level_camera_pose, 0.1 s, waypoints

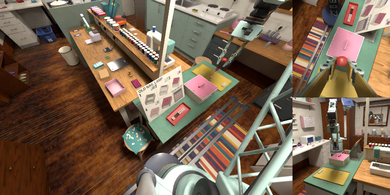R 577 467 629, -15 97 -18, -75 0 66, 32. Base. Camera 1565, 0 83 55, 100 0 0
R644617407485597482425500566032 B500500500

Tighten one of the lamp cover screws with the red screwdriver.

R645621407485597482425500566000
